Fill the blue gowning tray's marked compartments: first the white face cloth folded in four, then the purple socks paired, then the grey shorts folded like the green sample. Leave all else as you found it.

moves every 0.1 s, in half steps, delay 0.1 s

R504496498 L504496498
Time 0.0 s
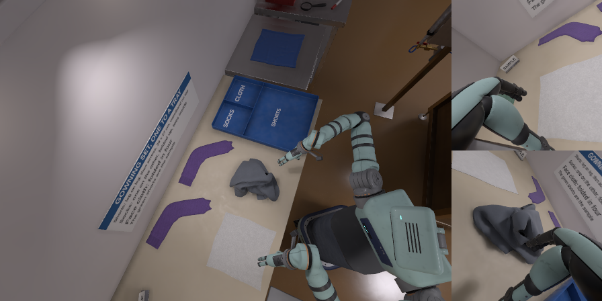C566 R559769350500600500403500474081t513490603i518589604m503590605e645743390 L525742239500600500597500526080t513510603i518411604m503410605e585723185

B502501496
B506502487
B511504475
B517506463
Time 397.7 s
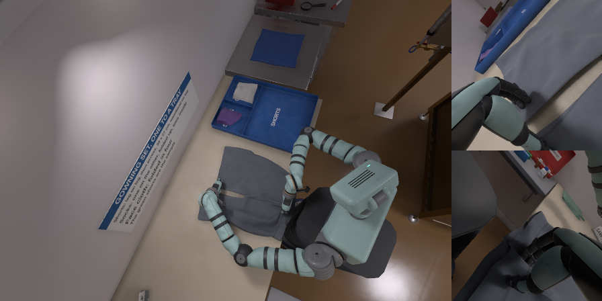C566 R552798295500600500463500407019t512519605i518552605m503549606e588763383 L465798322500600502476501403065t512509604i518432605m503431604e497759240

Rt501507500i500495500m500494500 Li499505500m500504501
Rt500507499i500495500m500494499 Li500505500m500504500
Rt500508499i500495500m500494499 Li500505500m500504500
Ri500494500m500494500 Li500505500m500504500
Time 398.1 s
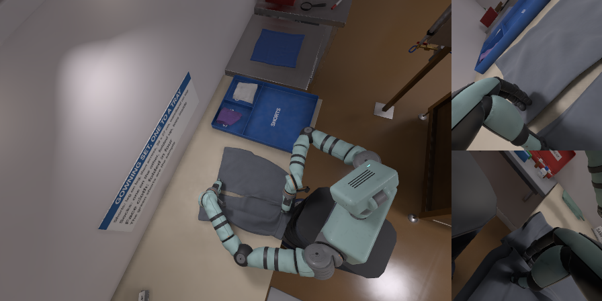C566 R552798295500600500463500407008t512524605i518546606m503543606e588763383 L465798322500600502476502403061t512509604i518435605m503435605e497759240

Rt500506500i500494500m500495500 Lm500504500
R501504502t501502500i500493498 Li500504500m500504500
R501504502t501511497i499493497m501495497 Li500504500m500504500
Rt503528489i498483492m501490494 L501504497i500504500
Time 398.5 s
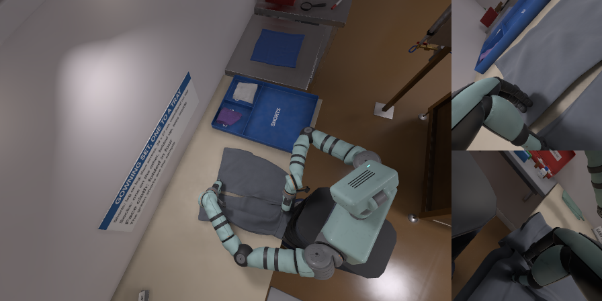C566 R552797295500600500463500407003t512525605i518542605m503540606e588763383 L465798322500600502476502403057t512509604i518439605m503439605e497759240

Rt506540478i497475485m502485491 Li500504500m500504500
Rt507543474i497473483m501484490 L501506497i500504500
Rm501484489 Li500504500m500504500
Ri497473483 Li500504500
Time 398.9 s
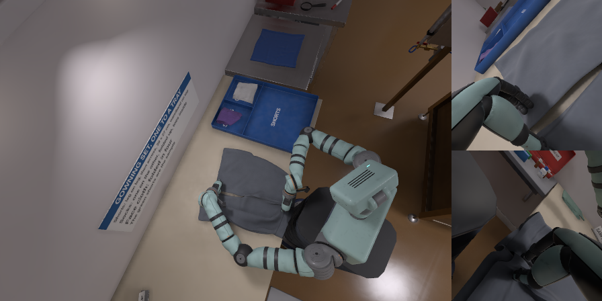C566 R552797295500600500463500407000t512527605i518540605m503540606e588763383 L465798322500600501476501403054t512509604i518442605m503442605e497759240

Li500504500m500504500
Rt507543474i496473482 Li500504500
Ri496473482 Li500504500m500504500
L500504496i500504500m500504500
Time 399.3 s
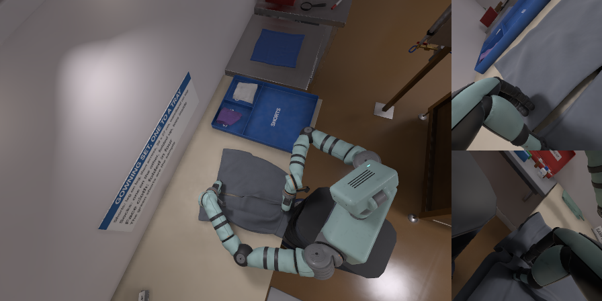C566 R552798295500600500463500407000t512527605i518540605m503540606e588763383 L465798323500600501476501403050t512509604i518446605m503446605e497759240

Li500504500
L501506497i500504500m500504500
Li500504500m500504500
Li500504500
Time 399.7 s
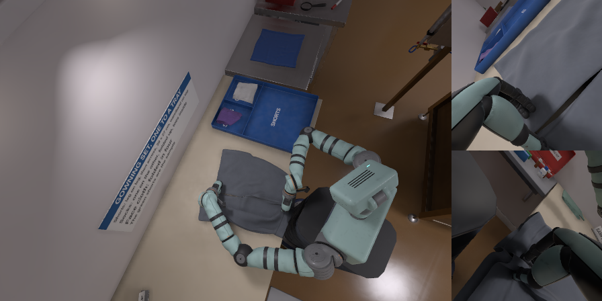C566 R552798295500600500463500407000t512527605i518540605m503540606e588763383 L465798322500600501476501403046t512509604i518451605m503451605e497759240

Li500504500m500504500
Li500504500m500504500
Li500504500
L500504496i500504500m500504500
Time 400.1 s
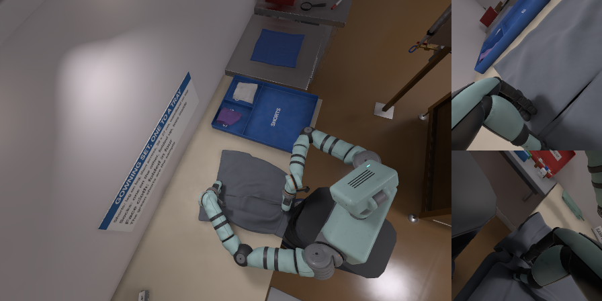C566 R552798295500600500463500407000t512527605i518540605m503540606e588763383 L465798322500600501476501403041t512509604i518455605m503455605e497759240

Li500504500m500504501
L501506497i500504499m500504500
Li500504499m500505500
Lt500488502i499504498m500501499
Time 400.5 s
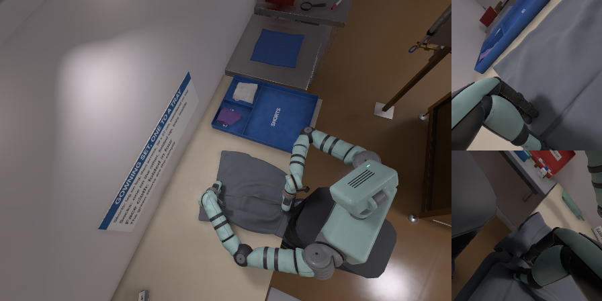C566 R552798295500600500463500407000t512527605i518540605m503540606e588763383 L465798322500600501476501403036t512509604i518460604m503461604e497759240

L501504497t501469502i498513493m501505496
Lt502453497i497521487m501509494
R503506501 Lt503453494i498519487m501510494
R503504501 L503506501t504464491i499511492
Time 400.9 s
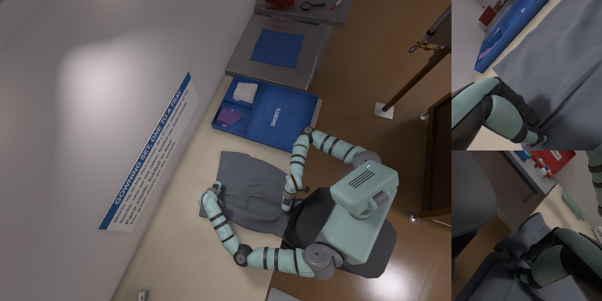C566 R552798295500600500463500407000t512527605i518540605m503540606e588763383 L465798322500600500476500403000t512484606i516474598m504468599e497759240

Lt506460480i498511491m501507497
L503504501
L502504499
hold
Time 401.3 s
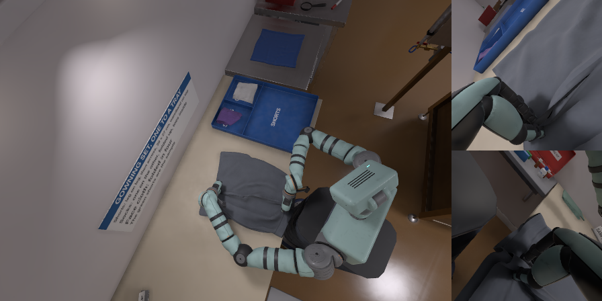C566 R552798295500600500463500407000t512527605i518540605m503540606e588763383 L465798322500600500476500403000t512484605i516474597m505471599e497759240

hold
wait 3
R502498499 L500496500
R502492499 L499490498500502500500
R502484499 L499482498
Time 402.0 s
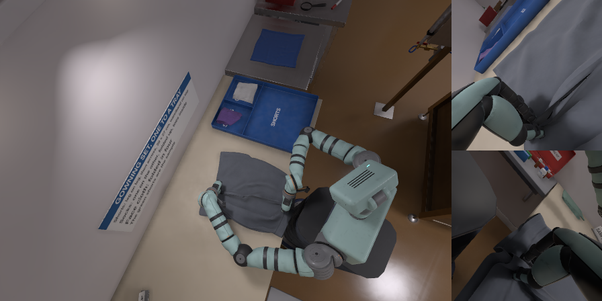C566 R552797295500600500463500407000t512527605i518540605m503540606e587763383 L464797322500600500475500403000t512484604i516474597m505471599e497759240

R501476497 L500472500500502500500
R500470496 L500468500500504500500
R498468496 L497466499500504500500
R498468496 L497466499499504503500
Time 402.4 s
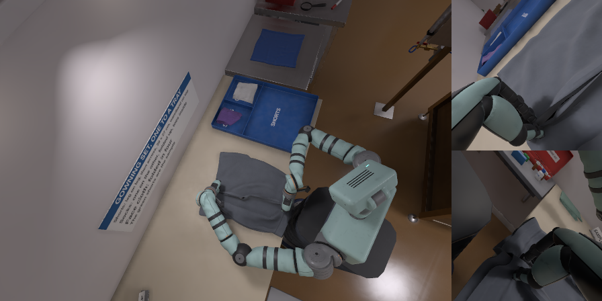C566 R551791294500600500463500407000t512527605i518540605m503540606e585758383 L463791322500600500473500404000t512484604i516474598m505471599e496755241

R498468496 L498466501500502504500
R500466496 L498466501501502506500
R500466496500502500500 L497466499503504507500
R498468496 L497466499503504507500
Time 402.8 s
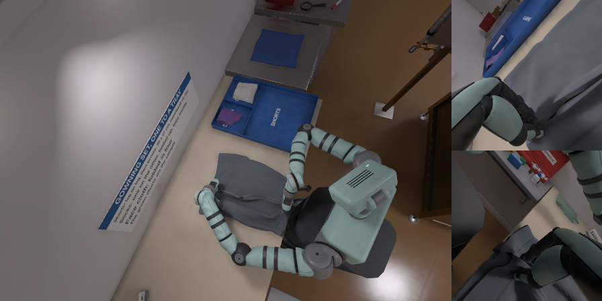C566 R551784293500600500462500408000t512527605i518540605m503540606e583752383 L462784322496600502471500404000t512484604i516474598m505471599e495752240

R497468495500502500500 L497466499501502506500
R497466495 L498466501501502506500
R499466494 L498466501502502508500
R499470494500502500500 L499468498502502508500
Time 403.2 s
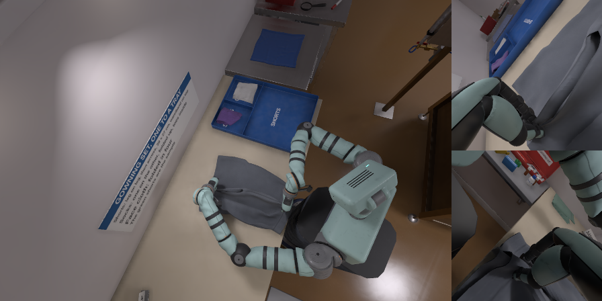C566 R549778292500600500461500408000t512527605i518540605m503540606e580746382 L461777322491600503469500405000t512484604i516474598m505471599e495749240

R500472496 L499470498503502505500
R498476496 L500476500502502504500
R499482498 L500482500
R502490499 L500490500501502502500
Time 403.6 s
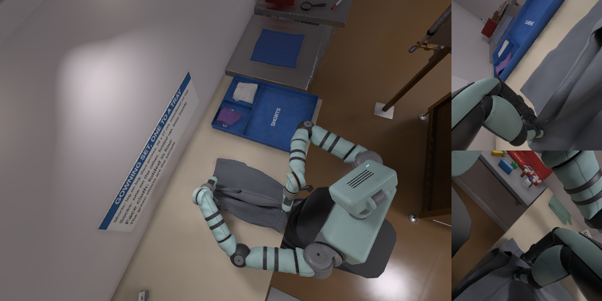C566 R549773291500600500460500408000t512527605i518540605m503540606e579742381 L460773322488599504468500405000t512484604i516474598m505471599e494747240

Rm502483489e502510499
hold
hold
hold
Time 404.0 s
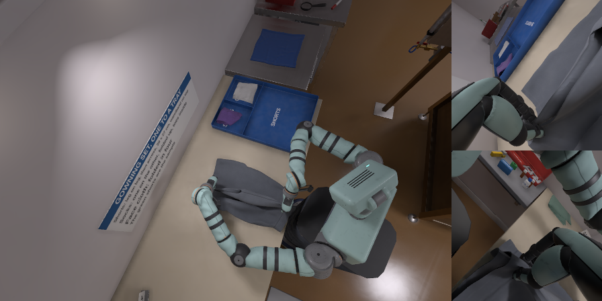C566 R549773291500600500460500408000t512527605i518540605m503540606e579743381 L460773322487599505467500405000t512484604i516474598m505471599e494747240

hold
R501488497498502501500 L502488499499500503500
R500480496 L502478499
R500472496499500503500 L503468496502500504500
R499464494496500502500 L502462495503500505500
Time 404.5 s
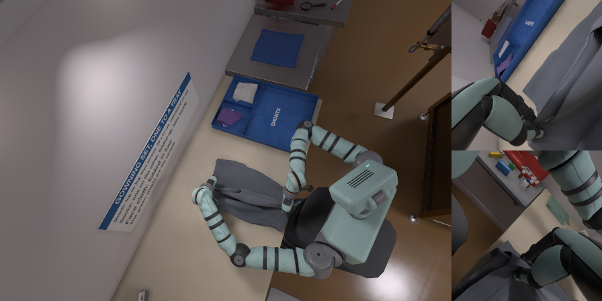C566 R548770291500600499459499409000t512527605i518540605m503540606e579740380 L459770322486599505467500405000t512484604i516474598m505471599e494745240

R498460492496502502500 L500458496502500508500
R498456492496502502500 L500454496502500508500
R498454492 L500452496502500508500
R498454492496502502500 L500452496502500508500
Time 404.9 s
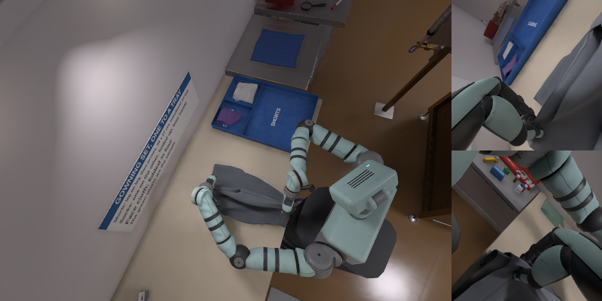C566 R547761289499600497459497409000t512527605i518540605m503540606e578734379 L458761321481598506467500405000t512484604i516474598m505471599e494740239

R497456490 L500452496503500507500
R497456490496502502500 L500450496503500505500
R500454491 L502452495501498506500
R501454493496500502500 L502452495502498508500
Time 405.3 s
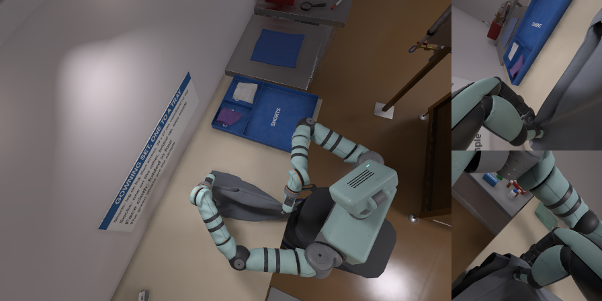C566 R546752286498600495457494410000t512527605i518540605m503540606e577728377 L457751320476597508468500405000t512484604i516474598m505471599e494736238

R498456492495502503500 L502452495502500508500
R498456492495502503500e497488493 L502452495501500506500
R500454491496502502500e496486491 L500452496503498505500
R500454491496502502500 L500452496503498505500
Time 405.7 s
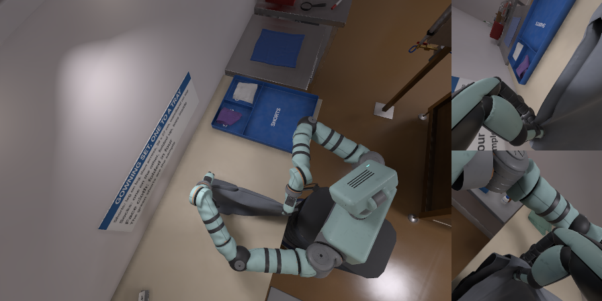C566 R545743285496600492457491410000t512527605i518540605m503540606e576723375 L457741318471595509469499405000t512484604i516474598m505471600e494731238

R498456492496502502500 L502452495501498506500
R499456494497502504500 L503454496501498506500
R502458495496502502500 L503456496501498506500
R502464495496502502500 L503460496501498506500i498512491
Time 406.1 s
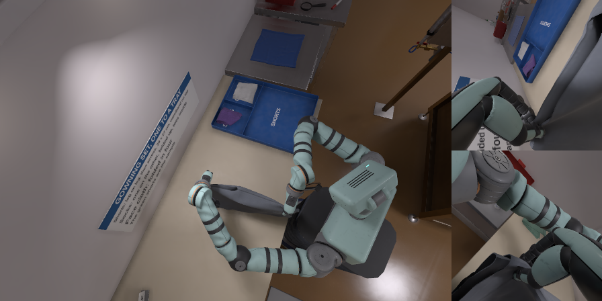C566 R544733283494599490455488411000t512527605i518540605m503540606e576717373 L456731318467594510470500405000t512484604i516474598m505471600e495725239

R500472496496502502500 L503468496503498505500
R502476495 L504474498
L502484499
hold
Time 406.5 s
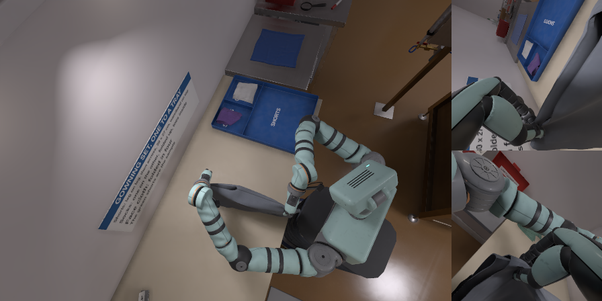C566 R543728281494599488455486412000t512527605i518539605m503540606e576715372 L456726317464593511471500404000t512484604i516474598m505471600e495723239

R503496501 L504496500
hold
hold
hold
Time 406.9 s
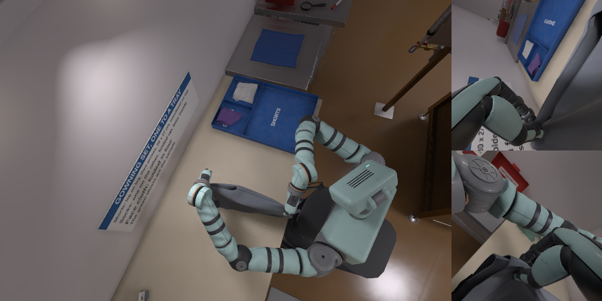C566 R543728281494599488455486412000t512527605i518539605m503540606e576715372 L456726317464593511471500404000t512484604i516474598m505471600e495723239

hold
R505496502 L505496502
hold
hold
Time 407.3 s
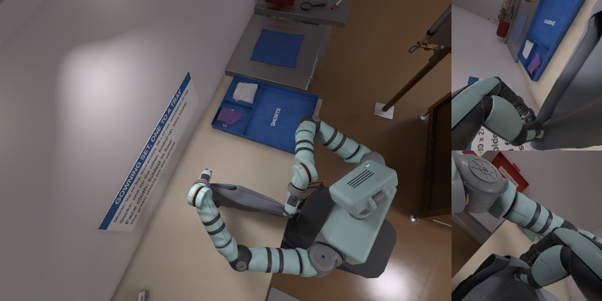C566 R543728282494599488455486412000t512527605i518539605m503540606e576715372 L456726317464593511471500404000t512484604i516474598m505471600e495723239

hold
hold
hold
hold
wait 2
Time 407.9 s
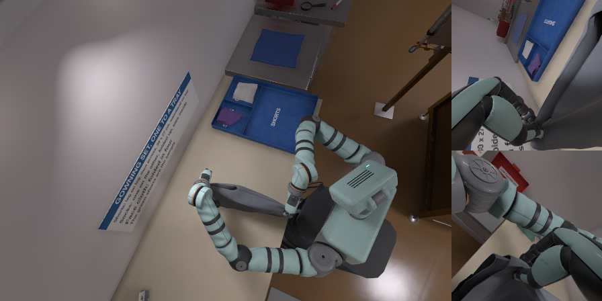C566 R543728282494599488455486412000t512527605i518539605m503540606e576715372 L456726317464593511471500404000t512484604i516474598m505471599e495723239

hold
hold
hold
R504506500 L503506501
R504516500 L503516501
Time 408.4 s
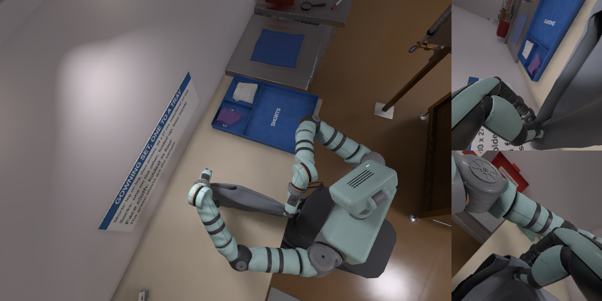C566 R543728282494599488455486412000t512527605i518539605m503540606e576715373 L456726317464593511471500404000t512484604i516474598m505471599e495724239

R505526502 L503524501
R505532502 L504530503
R506536504 L504534503
R507538505 L503534505
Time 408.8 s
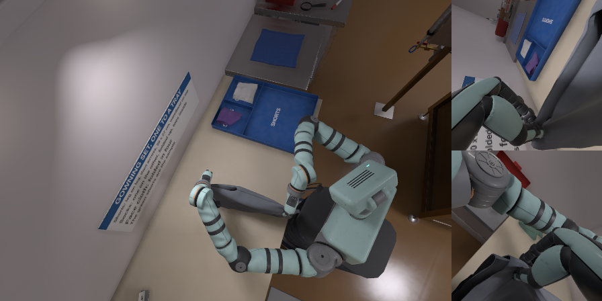C566 R544735282494599488455486412000t512527605i518539605m503540606e576720374 L456733317464593511471500404000t512484604i516474598m505471599e494728237

R508536507498498501500 L505532506
R509534509 L506530508498502501500
R512532516498498501500 L510526515
R514528524 L513524523496500502500
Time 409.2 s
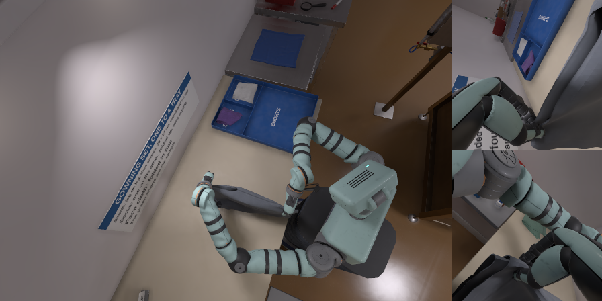C566 R545744284493599487455485412000t512527605i518540605m503540606e577728378 L456741319464593510471499404000t512484604i516474598m505471599e494733237

R515526531496500502500 L516522532495500503500
R517526534496500502500 L517522536
R517526534496498502500e526546530 L517522534496500502500
R516524532496498502500e527546527 L516522532495500503500
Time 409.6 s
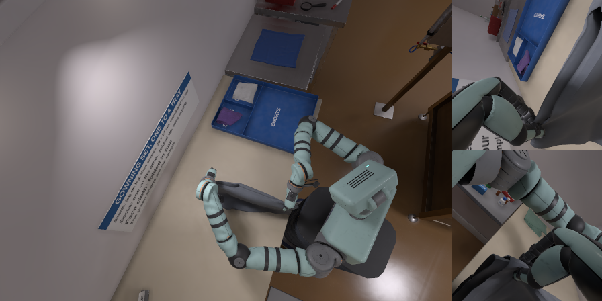C566 R547751290492598484456482412000t512527605i518540605m503540606e583736385 L459747326463593507471496404000t512484604i516474598m505471599e494735242

R516522532496498502500e531542527 L518522532495500503500
R518520532496498502500 L518522532496500502500
R518522532496500502500 L516522532495500503500
R516522532496500502500 L516522532495500503500
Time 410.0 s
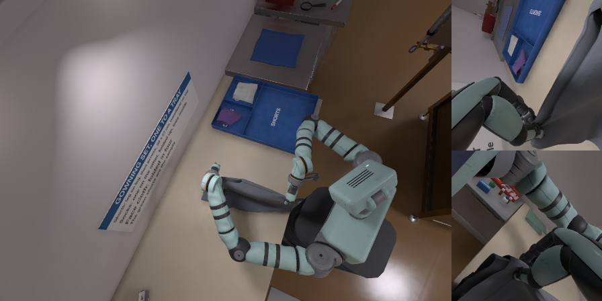C566 R550756298490598481458478412000t512527605i518540605m503540606e590745391 L462753333462592504471492405000t512484604i516474598m505471599e495736248

R516522532496498502500 L516524532495500503500
R515522531496498502500 L515524531495500503500
R513520527496498502500 L515522526496500502500
R511516523496498502500 L513518523496500502500
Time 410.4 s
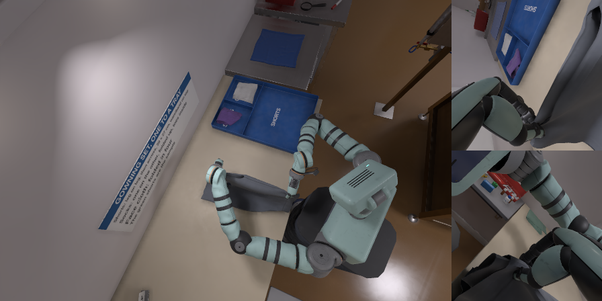C566 R553762305489597477459475413000t512527605i518540605m503540606e599752396 L464759340460592500471487405000t512483604i516474598m505471599e496738254

R511512517496498502500 L511514519496500502500
R509510514 L509510514496500502500
R505504506 L505504506
hold
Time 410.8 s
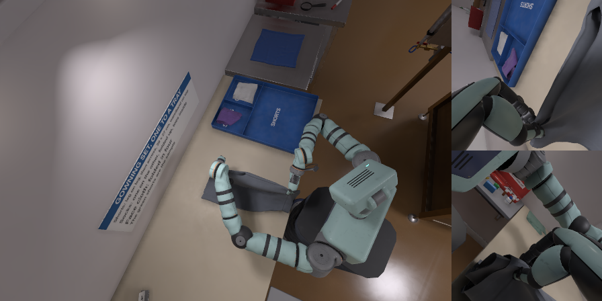C566 R555765309488596475460472413000t512527605i518540605m503540606e604756398 L466763344460591497472484405000t512483604i516474598m505471599e497739258

hold
hold
hold
hold
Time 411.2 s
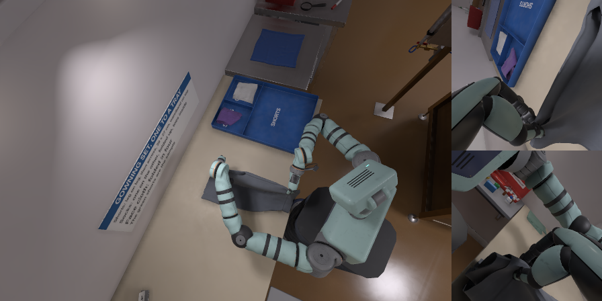C566 R555765309488596475460473413000t512527605i518540605m503540606e604755398 L466763344460591497471484405000t512483604i516474598m505471599e497739258

R501496497 L501496497
hold
hold
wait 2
B501498500
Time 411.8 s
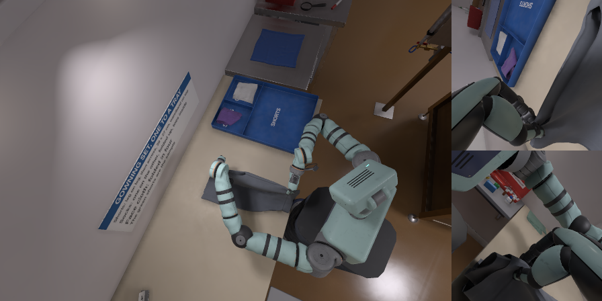C566 R554765309488596475460473413000t512527605i518540605m503540606e603755397 L466763344460591497471484405000t512483604i516474598m505471599e497739258

B503488500
R503498501 B506473500
B509463500
B510461500
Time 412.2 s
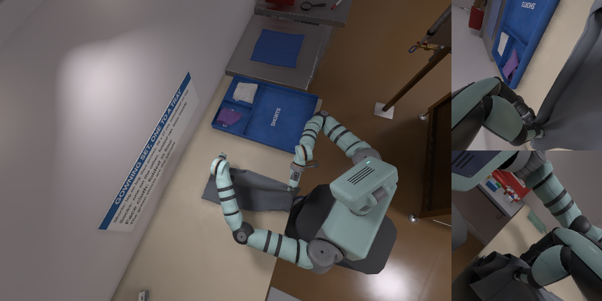C566 R558765317488596476460473413000t512527605i518540605m503540606e608756408 L469763353460592498471485405000t512483604i516474598m505471599e501739268

R505496506498500501500 B508468500
B504482500
hold
hold
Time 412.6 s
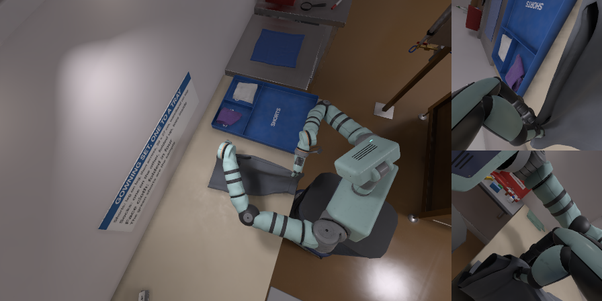C566 R562765328488596474460472413000t512527605i518540605m503540606e610755416 L474763363459591497472484406000t512483604i516474598m505471599e504739276

R499498489
L505498506
hold
hold
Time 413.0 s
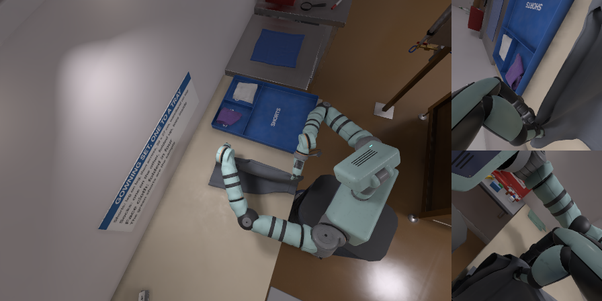C566 R562765327488596475460472413000t512527605i518540605m503540606e611756416 L473763362460591497471484405000t512483604i516474598m505471599e504739276

hold
hold
hold
hold
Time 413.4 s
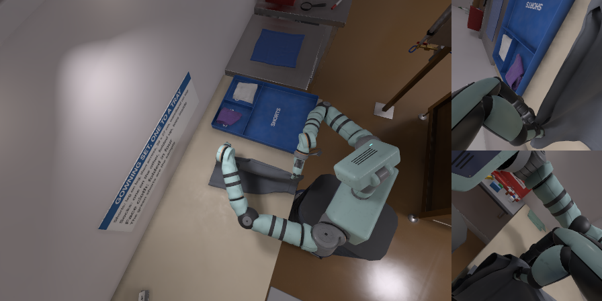C566 R562765326488596475460472413000t512527605i518540605m503540606e611756416 L473763362460591497471484405000t512483604i516474598m505471599e504739276

hold
hold
hold
hold
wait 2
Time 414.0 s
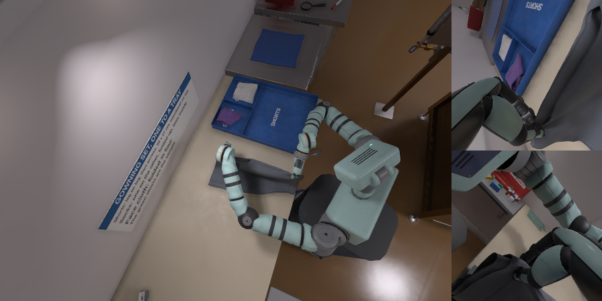C566 R562765327488596475460472413000t512527605i518540605m503540606e611756416 L473763362460591497471484405000t512483604i516474598m505471599e504739276

Ri496473482
R503500501 L503498501
R504502505 L504502505498500501500
R507506510 L508506507
R510510515 L510508511496500502500
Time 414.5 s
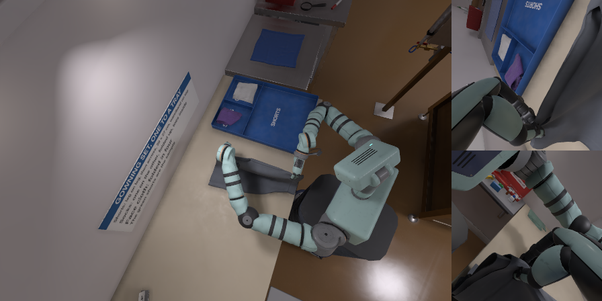C566 R562766328488596475460472413000t512527605i518540605m503540606e613757416 L474764363459591496472484406000t512483604i516474598m505471599e504739277

R511514519 L510512515
R511516523500498500500 L511516519496498502500
R511518523 L511518519495498503500
R511518523 L510518520
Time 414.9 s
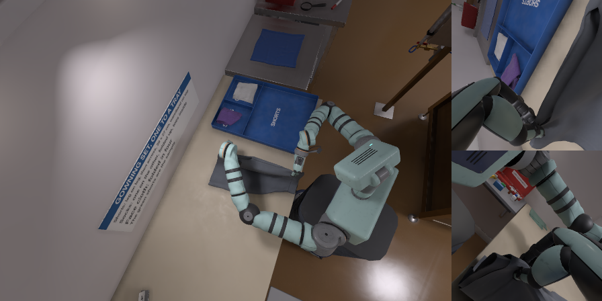C566 R564771333488596474461472413000t512527605i518540605m503540606e620760418 L475768367458591493473480406000t512483604i516474598m505471599e506740282

R511518523502498499500 L511518519496500500500
R513518523 L511518519494500501500
R511520523 L511518519495498503500
R511520523 L512520521496498502500
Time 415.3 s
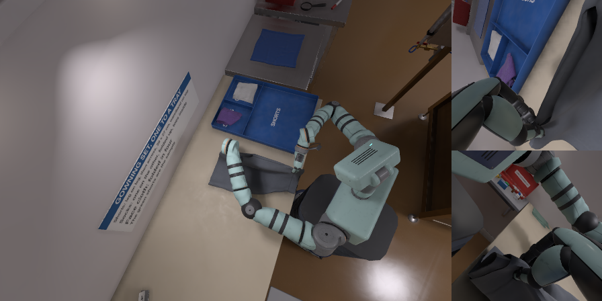C566 R566776339489596475461472412000t512527605i518540605m503540606e627762420 L477773372458590489473476407000t512483604i516474598m505471599e509741288

R511518523 L510520522496498502500
R512518525502498499500 L510520520495498503500
R512520525 L511522519495498503500
R511520523502498499500 L512522521495498503500
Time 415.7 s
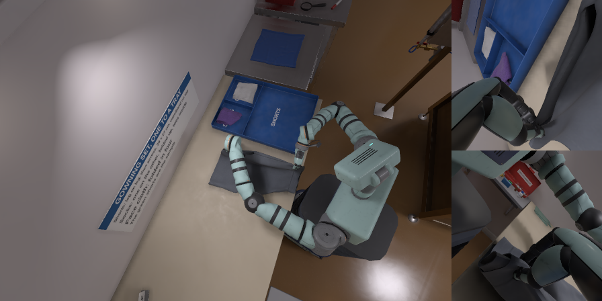C566 R569780345489596475462473412000t512527605i518540605m503540606e635764421 L479779377457589485475472407000t512483604i516474598m505471599e512742294

R510520522 L511522519495498503500
R511520517 L510522515495498503500
R509522514504500498500 L508524512495498503500
R505526511504498498500 L507526510496498502500
